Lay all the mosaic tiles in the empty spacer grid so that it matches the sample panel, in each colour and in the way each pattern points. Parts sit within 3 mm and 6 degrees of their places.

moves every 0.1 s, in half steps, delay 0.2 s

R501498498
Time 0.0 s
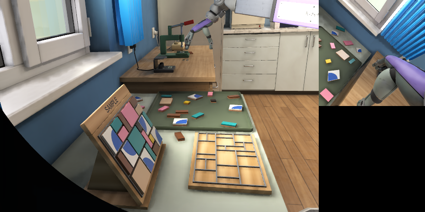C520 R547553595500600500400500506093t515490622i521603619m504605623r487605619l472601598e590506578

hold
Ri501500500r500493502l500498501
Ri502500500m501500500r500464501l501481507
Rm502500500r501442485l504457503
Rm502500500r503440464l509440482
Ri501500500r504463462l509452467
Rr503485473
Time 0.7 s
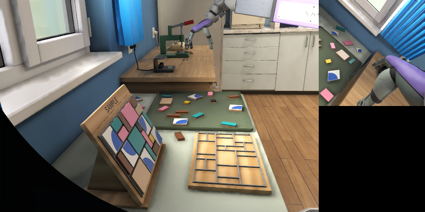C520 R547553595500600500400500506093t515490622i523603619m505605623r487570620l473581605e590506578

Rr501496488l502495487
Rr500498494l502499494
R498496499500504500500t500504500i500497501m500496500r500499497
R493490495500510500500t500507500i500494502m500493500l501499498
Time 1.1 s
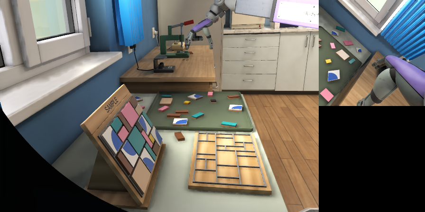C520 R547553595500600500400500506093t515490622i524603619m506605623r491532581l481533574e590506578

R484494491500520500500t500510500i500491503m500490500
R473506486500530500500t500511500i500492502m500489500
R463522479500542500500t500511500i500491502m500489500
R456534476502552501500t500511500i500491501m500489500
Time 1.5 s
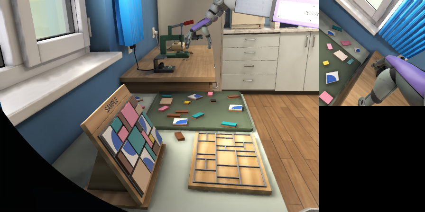C520 R545552595500600500401500514086t515497622i524597621m506598623r491531579l481532571e589505575

R451544473502560501500t500510500i500490501m500489500
R446550472502564501500t500507500i500489500m500489500
R443556470500568500500t500506500i500489500m500489500
R443558470503568500500t500505500i500490500m500495500
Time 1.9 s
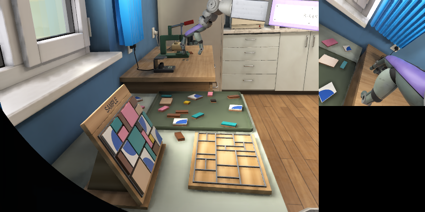C520 R538558591500600499409500542063t515509622i524587623m506586623r491531578l481532571e581511563

R443562470503566500500t500506500i500496500m500495500
R443564470503566500500t500507500i500496500m500497500
R443568470500568500500t500501499i500496499m500496499r500500499l501500500
R445572471500568500500t501515496i499488498m500489497r500499496l501500497
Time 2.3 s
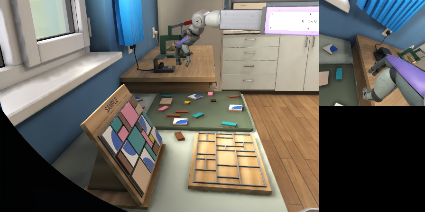C520 R525571584500600499444501583041t515518622i524574623m506574623r491531578l481532571e564521549

R448570473501564498500t499500500i500499500m500499500r500500499l501500500
R451566476503558500500t500501500m500501500
R459560479501548498500t499496502i500506501m500505502
R470552484500538500500m500503501
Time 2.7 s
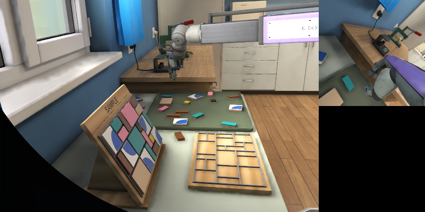C520 R514586578500600499488501599023t516527620i523566622m506566621r491531577l482532569e543534540

R480538491500526500500i500501500
R491524496500512500500
R497512498500504500500
R501502498
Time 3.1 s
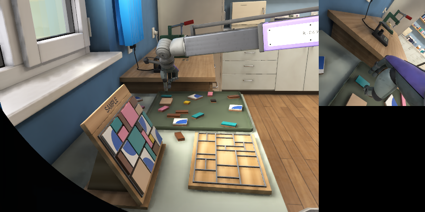C520 R506597575500600500517500599033t515523622i523572623m506571623r491531578l482532570e528544537

hold
hold
hold
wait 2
R503496500
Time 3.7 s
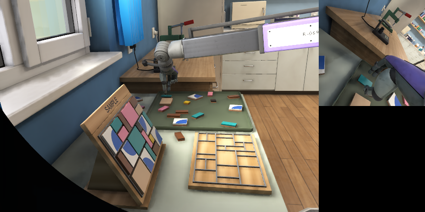C520 R506599574500600500519500598033t515523622i524571623m506572623r491531578l482532570e527545536

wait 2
R502500501
R502514501
R502528501500502500500
R501528498
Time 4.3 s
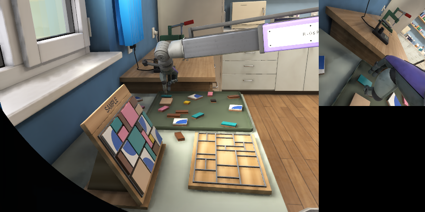C520 R506599574500600500519500598033t515523622i524571623m506572623r491531578l482532570e527545536

R501520498
R503508500
R502502501
hold
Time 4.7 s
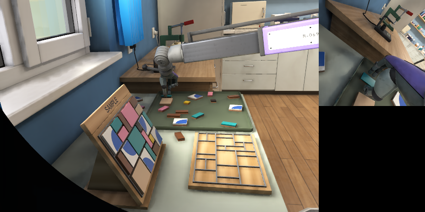C520 R506604574500600500519500598033t515523622i524571623m506572623r491531578l482532570e527550536

Rt500505500i500497500m500496500
Rt500506500i500494500m500492500
Rt500506500i500491500m500494500
Rt500505500i500495500m500494500
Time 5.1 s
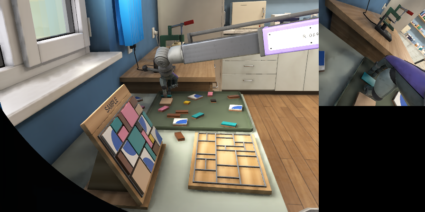C520 R506605575500600500520500598031t515524622i524571623m506571623r491531578l482532570e527550536

Rt500505500i500495500m500495500
Rt501504498i500498499m500498499
Rt501509497i499496499m500496498r500499497l501500498
Rt501514495i499495499m500494497r500499496l502499496
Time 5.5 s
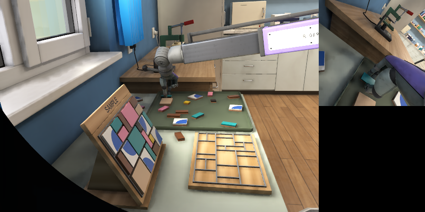C520 R506605575500600500520500598020t515529623i524564623m506564624r491531578l482532570e527550536

Rt501513496r500499496
R503496500t501513496i499493499m500493498r500499496l502499496
Rr500499496l501499496
R503494500r500499496l501499496
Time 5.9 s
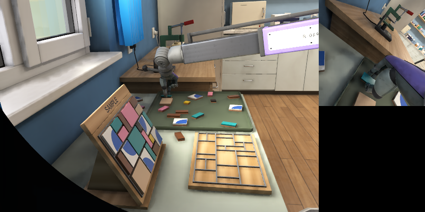C520 R506605575500600500519500598019t515530622i524564623m506564623r492530575l483531567e527550536

R500492500r500499496l501500496
R500490500r500499496l501500497
R503486500r500499496l501500497
R503480500r500499496
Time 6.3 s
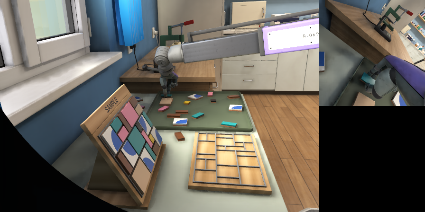C520 R506604575500600500519500598018t515530622i524563623m507563623r492529570l483530561e527550536

R503472500
R500468500t502513496r500500496l500501499
R500474500
hold
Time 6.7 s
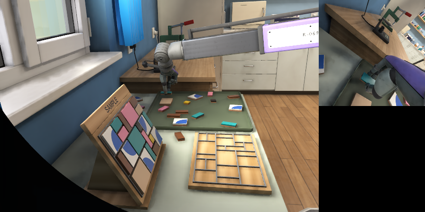C520 R506600575500600500520500598018t515530622i524563623m507563623r492528567l484530558e527546536

R503496500
hold
hold
R504490488500496500500
R504484473500492500500
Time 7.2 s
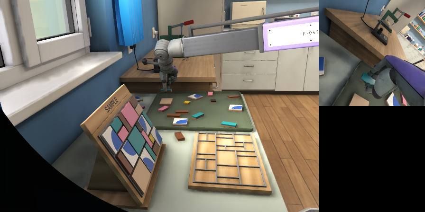C520 R506597574500600500520500598018t515530622i524563623m507563623r492528565l483531557e527544536

R508482450500486500500
R512486428500480500500
R514486403500472500500
R517488385500466500500
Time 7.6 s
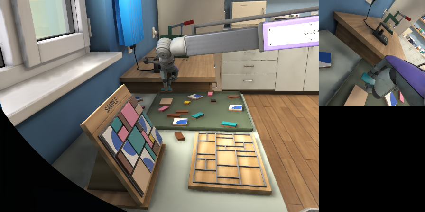C520 R507595567500600500512500599018t515530622i524563623m507563623r492528565l483531557e530542531

R519488372499462502500
R518490366499462502500
R519494364498460499500
R519496364498460499500
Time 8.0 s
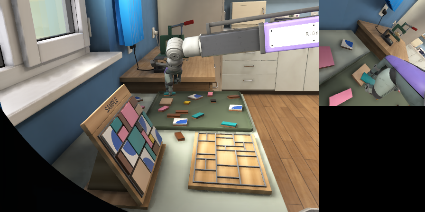C520 R511593542500600501487499599018t515530622i524563623m507563623r492528565l483531557e540540511

R518496362500460500500
R517496363499460502500
R518498362497458500500
R518500362497460500500
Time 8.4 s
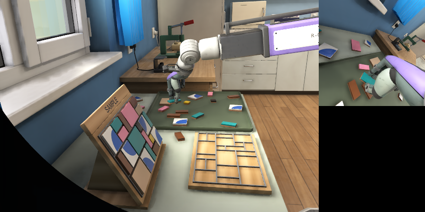C520 R514592514500600502460498591018t515530622i524563623m507563623r492528565l483531557e553539489

R517500363498460499500
R518500362498460499500
R517500363497460500500
R517502363497460500500
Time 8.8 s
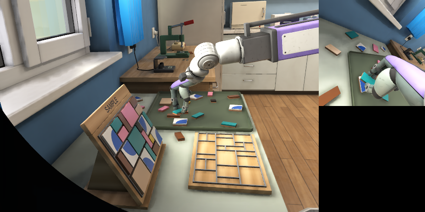C520 R518592485500600502435498576018t515530622i524563623m507563623r492528565l483531557e563539469

R518504362497458500500
R517506363497458500500
R517508363497460500500
R516508365498460499500
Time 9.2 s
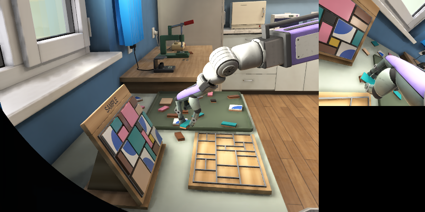C520 R523593457499600502416498554018t515530622i523563623m507563623r492528565l483531557e572539452

R516510372498462499500
R515512388497466500500
R510514412497474500500
R507514434497480500500i500495499m499493497r500501498
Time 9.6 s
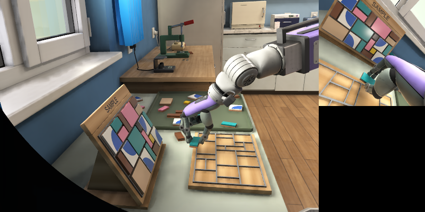C520 R526595430499600502404498529018t515530622i523563623m507563623r492528565l483531557e577541435

R504514459496488499500
R502512480498494499500
R501506496498498499500
hold
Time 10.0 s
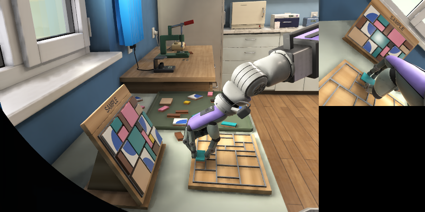C520 R528598417498600500401498517018t515530622i524563623m506563623r492529564l483531557e579543427

hold
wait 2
R502498501
R502498501500500503500
R502504501506498509500
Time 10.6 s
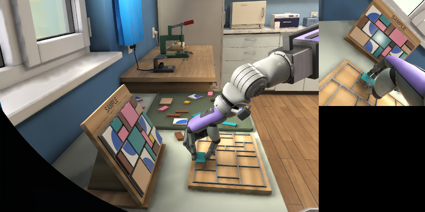C520 R528599417499600500401499517018t515530622i524563623m506563623r492529564l483531557e579544427

R500512500510498517500
R500512500508498513500
R502508501
R503504500
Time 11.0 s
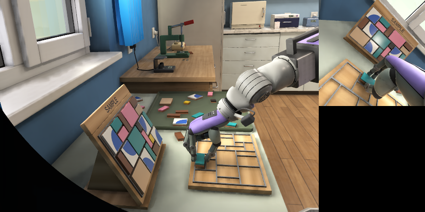C520 R528601417491600505402491515018t515530622i524563623m506563623r492529564l483531557e581546426

hold
R502502501494500491500
R497504505487500484500
R497502505490500486500
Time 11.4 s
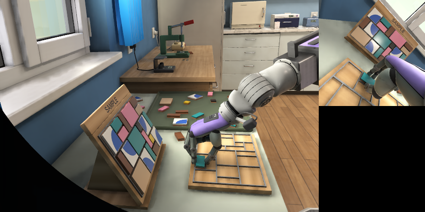C520 R528602416491599505402490515018t515530622i524563623m506563623r492529564l483531557e582548425

Rt501510497i499496499m500495498l501500500
Rt500503499i500499500m500499500r500500499l501500500
Rt500499500i500501500m500501500r500500501l500500501
Rr499500500l500500501
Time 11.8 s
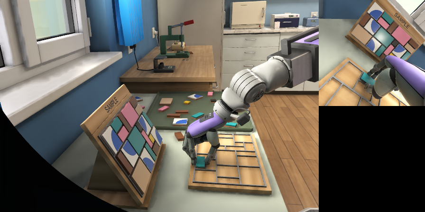C520 R528602417499600500401499515019t515529622i524563623m506563623r492529564l483531557e578547427

Ri500501500m500501500r500500499
Rt500499500i500501500m500502500r500500499
Rt500497500i500504500m500504500
Rt500496500i500506500m500506500
Rt500497500i500504500m500503500
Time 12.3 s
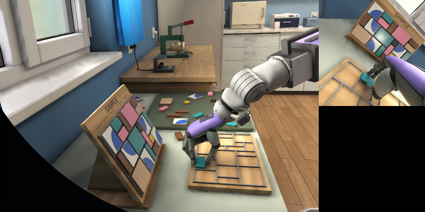C520 R528602417499600500401499515022t515527622i524565623m506565623r492529565l483531557e578547427

Rt500500499i500502500r500500503l500500505
Rt500501500r499501507
Rr499501505l500501509
Rt500501500r499500503l500501506
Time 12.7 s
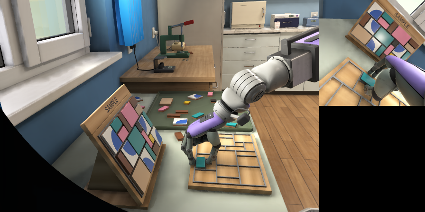C520 R528602417499600500401499515030t515524622i524569623m506569623r493529566l483531558e578547427

Rr500501503
Rr500501503
Rr500501503l500501502
Rr500501503l500501502
R500498503r500501503l500501502
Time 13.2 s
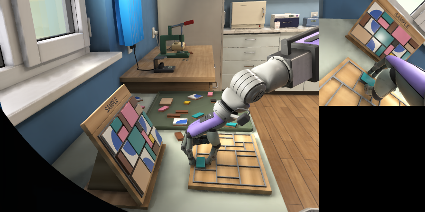C520 R528602417499600500401499515028t515526622i524570623m506569623r492530574l482531566e578547427

Rl500500504
Rl500500503
R500498503
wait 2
R502486501
R499472504
R496464524500494500500
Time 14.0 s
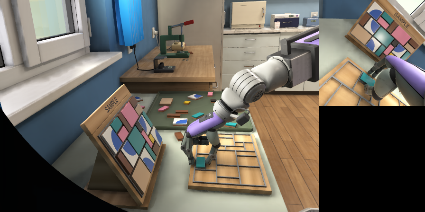C520 R527602417499600500401499515028t515526622i524570623m506569623r492532578l482532570e578547427

R492464546500488500500t500499500i500501500m500502500
R488472570500482500500t500495500i500504500m500505500
R485480585500476500500t500492500i500508500m500508500
R482486592499474502500t500490500i500510500m500510500
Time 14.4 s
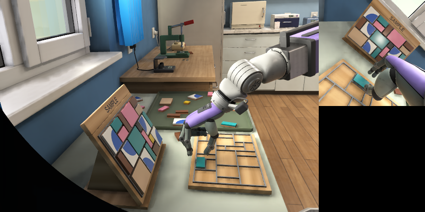C520 R526596421499600500401499511029t515526622i524570623m506569623r492532578l482532570e578542432

R482488595500474500500t500489500i500511500m500511500
R482492595500474500500t500491500i500508500m500508500
R480492598500474500500m500505500
R481494601500474500500
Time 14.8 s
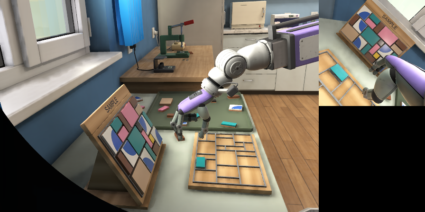C520 R523593439499600499400499493050t515515622i524581623m506581623r492532578l482532570e575539451

R482496602500472500500
R480498606502470501500
R479498607502470501500
R478500612503470500500
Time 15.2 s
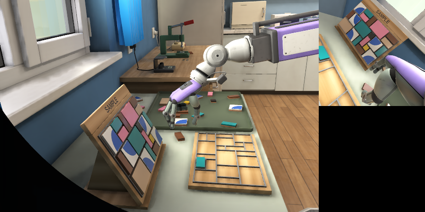C520 R518592460500600499403499474060t515510622i524585623m506585623r492532578l482532570e569538472

R478502619501468498500
R476504625500466500500
R474504631500464500500
R473506633503464500500
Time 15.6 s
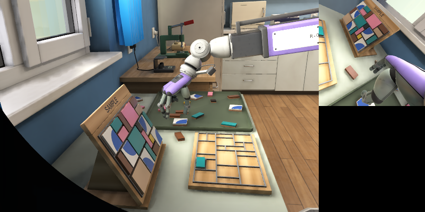C520 R513593483500600499412500453060t515510622i524585623m506586623r492532578l482532570e561539495

R473508633503464500500
R477512623502466501500
R481512608500470500500
R485514585501478498500
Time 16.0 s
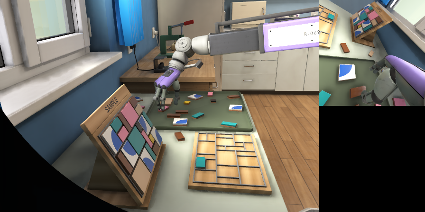C520 R507594510500600500427500432060t515510622i524585623m506586623r492532578l482532570e548541523

R487514564501484498500
R494514540502490501500
R499510519502494501500
R501504506
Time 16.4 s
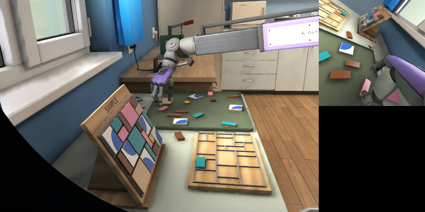C520 R503597529500600500440500420060t515510622i524585623m506586623r492532578l482532570e539544542

hold
hold
hold
hold
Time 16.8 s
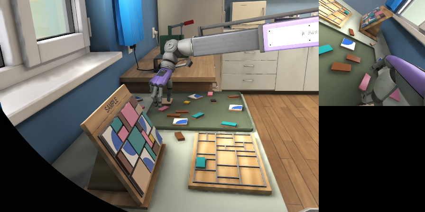C520 R503599532500600500442500418060t515510622i524585623m506586623r492532578l482532570e538545545

hold
hold
R503498500
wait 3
R501516498
R502530497
R501530498
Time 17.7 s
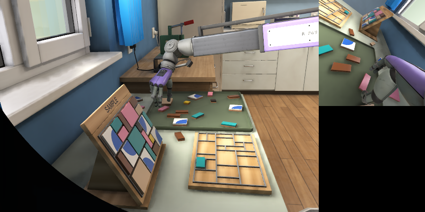C520 R503599532500600500442500418060t515510622i524585623m506586623r492532578l482532570e538545545

R503520500
R502508501
hold
hold
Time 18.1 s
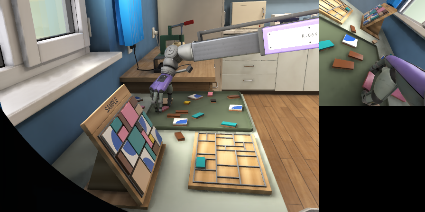C520 R503605531500600500442500418060t515510622i524585623m506586623r492532578l482532570e538550544

Rt500504500i499499500m500496500
Rt500507500i499496500m500493500
Rt500510500i500492500m500490500
Ri500491500m500495500
Rt500498500i500504500m500499500
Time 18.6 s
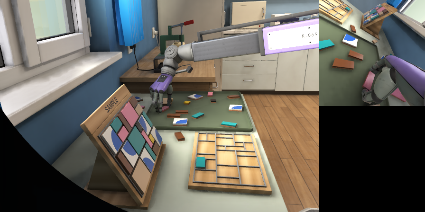C520 R503605531500600500442500418052t515514622i523582623m506581623r492532578l482532570e538550544

Rt500501499i500504500m500497499r500499499
Rt500506499i500501500m500495499r500499496l501499497
Rt501510499i500496500m500494499l502499496
Rt500509499r500499496
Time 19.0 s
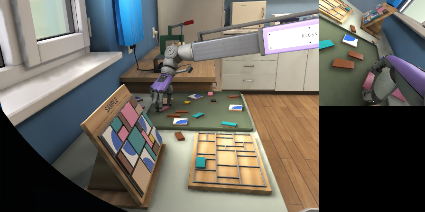C520 R503605531500600500442500418051t515515622i524583623m506578623r492531578l482532570e538550544

Rt500510498i500496499m500492498r500499496l502500496
R501496498m500491498r500499496l501499496
R501494498t500510498r500499496l501499496
R503492500t500511498i499497500m500491498r500499496l501499496
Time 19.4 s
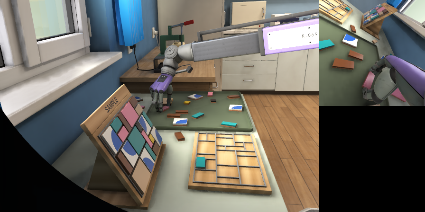C520 R503605531500600500442500418047t516517622i524579623m506578623r492530573l483531565e538550544

R502492501r500499496
R502486501r500499496l500500498
R500478500r500499496l500501498
R503472500
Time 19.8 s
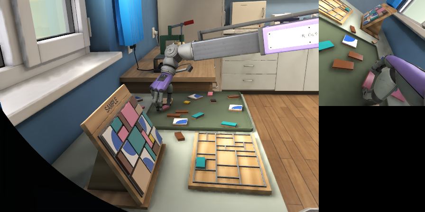C520 R503604531500600500442500418047t516517622i523579623m507578623r492529569l484530560e538549544

R503470500r500500497l500501499
R503474500
hold
R500494500i500497500r499501497l501500500
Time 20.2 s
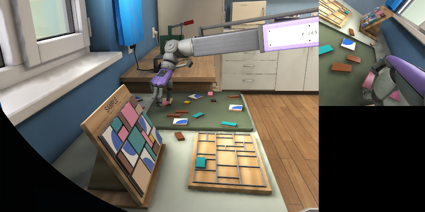C520 R503598531500600500442500418047t516517622i523579623m507578623r492528566l483531557e538545544

hold
hold
R504492491500498500500
R509484477500496500500
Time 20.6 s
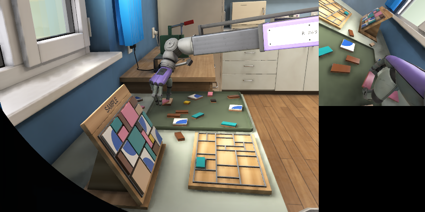C520 R503597531500600500442500418047t516517622i523579623m507578623r492529564l483531557e538544544

R514482456500494500500
R519484435500492500500
R525486412500490500500
R529486396498488499500
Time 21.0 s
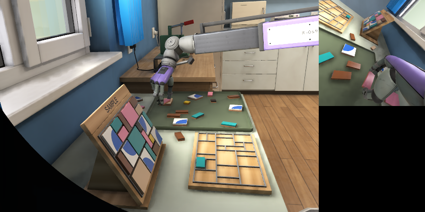C520 R505595525500600500445500417047t516517622i523579623m507578623r492529564l483531557e539542540

R531488382498486499500
R533492379500486500500
R534494375500484500500
R534496375498484499500
